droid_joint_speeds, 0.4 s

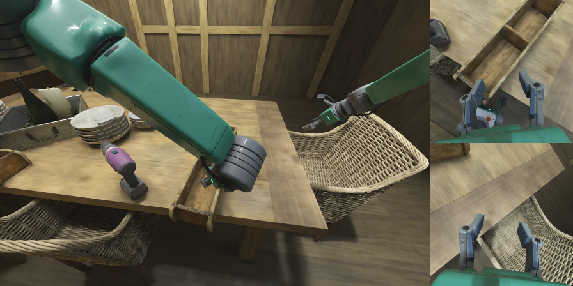R joints 127 19 -11 78 52 -25 80, 690 -465 210, 57 17 -80, 51 -84 18, 64. L joints 123 -8 60 112 82 70 153, 425 -22 211, 54 15 -83, 51 -84 18, 64. Torso joints 338. Base. Head -3 39. Camera 130 -5 582, 77 -4 -63, -5 -100 0

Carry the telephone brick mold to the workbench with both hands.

[-0.01, 0.00, 0.00, -0.02, 0.00, -0.01, 0.00, 0.45, 0.00, -0.01, 0.00, -0.01, 0.00, 0.00, -0.01, 0.45, 0.000, -0.016, -0.113, 0.351, 0.00, 0.00]
